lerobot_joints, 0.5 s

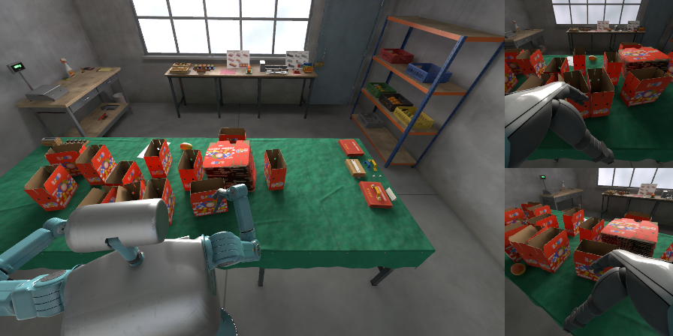R joints 15 22 12 120 52 -98 35, 421 -242 400, -10 61 -79, 98 -8 -18, 96, tips 15 -12 123, 21 104 125, 4 106 125. L joints 51 77 -62 113 84 -38 51, 441 272 400, -6 -62 -78, -99 -7 14, 96, tips 15 12 123, 21 -106 124, 4 -106 125. Torso joints 506. Base. Camera -318 -237 1322, 71 -21 -67, -28 -96 1
{"right_j1.pos": 14.7, "right_j2.pos": 22.4, "right_j3.pos": 11.5, "right_j4.pos": 119.8, "right_j5.pos": 51.7, "right_j6.pos": -98.4, "right_j7.pos": 34.8, "right_grip.pos": 100, "right_thumb_x.pos": 15.4, "right_thumb_y.pos": -12.2, "right_thumb_z.pos": 123.0, "right_index_x.pos": 21.0, "right_index_y.pos": 104.0, "right_index_z.pos": 124.8, "right_middle_x.pos": 3.8, "right_middle_y.pos": 106.1, "right_middle_z.pos": 125.4, "left_j1.pos": 51.0, "left_j2.pos": 77.5, "left_j3.pos": -61.9, "left_j4.pos": 113.4, "left_j5.pos": 83.8, "left_j6.pos": -38.0, "left_j7.pos": 50.9, "left_grip.pos": 100, "left_thumb_x.pos": 14.9, "left_thumb_y.pos": 12.0, "left_thumb_z.pos": 122.5, "left_index_x.pos": 21.0, "left_index_y.pos": -105.8, "left_index_z.pos": 124.2, "left_middle_x.pos": 4.3, "left_middle_y.pos": -106.4, "left_middle_z.pos": 125.0, "t1.pos": 505.6, "forward.pos": 0.0, "left.pos": 0.0, "turn_left.pos": 0.0}

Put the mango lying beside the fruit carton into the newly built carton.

{"right_j1.pos": 14.7, "right_j2.pos": 22.5, "right_j3.pos": 11.6, "right_j4.pos": 119.8, "right_j5.pos": 51.8, "right_j6.pos": -98.5, "right_j7.pos": 34.8, "right_grip.pos": 100, "right_thumb_x.pos": 15.6, "right_thumb_y.pos": -12.7, "right_thumb_z.pos": 122.9, "right_index_x.pos": 21.1, "right_index_y.pos": 105.8, "right_index_z.pos": 124.1, "right_middle_x.pos": 3.8, "right_middle_y.pos": 106.2, "right_middle_z.pos": 125.3, "left_j1.pos": 51.0, "left_j2.pos": 77.5, "left_j3.pos": -61.9, "left_j4.pos": 113.5, "left_j5.pos": 83.7, "left_j6.pos": -37.9, "left_j7.pos": 51.0, "left_grip.pos": 100, "left_thumb_x.pos": 15.0, "left_thumb_y.pos": 12.6, "left_thumb_z.pos": 122.5, "left_index_x.pos": 20.9, "left_index_y.pos": -105.5, "left_index_z.pos": 123.9, "left_middle_x.pos": 4.3, "left_middle_y.pos": -105.9, "left_middle_z.pos": 124.7, "t1.pos": 505.6, "forward.pos": 64.4, "left.pos": 145.1, "turn_left.pos": -6.3}
